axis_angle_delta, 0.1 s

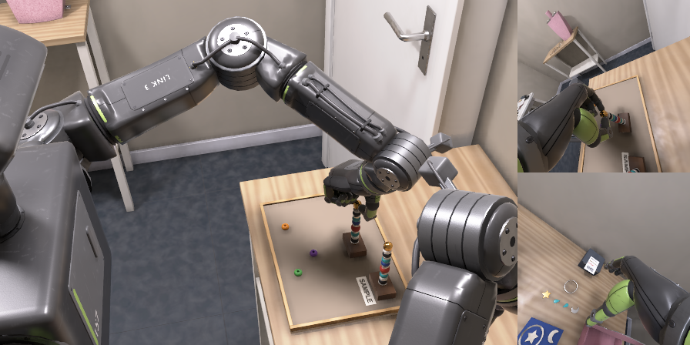R 573 -195 304, 0 0 -100, 100 0 0, 96, tips 15 -12 123, 21 106 124, 4 106 125, -13 107 122, -28 104 102. L 516 184 115, 0 0 -100, 38 -93 0, 5, tips 18 -32 106, 18 -61 108, 7 -43 74, -10 -40 66, -21 -39 59. Base. Camera 271 -485 853, 9 73 -67, 98 -17 -5

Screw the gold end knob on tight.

right position: 0.0 0.0 0.0; rotation: -0.81 0.57 0.12 0.1
left position: 0.0 0.0 0.0; gripper: 0.2; thumb: 0.0 -0.1 0.0; index: 0.1 0.4 0.0; middle: 0.0 0.0 0.0; ring: 0.0 0.0 0.0; little: 0.0 0.0 0.0
base: 0.0 0.0 0.0
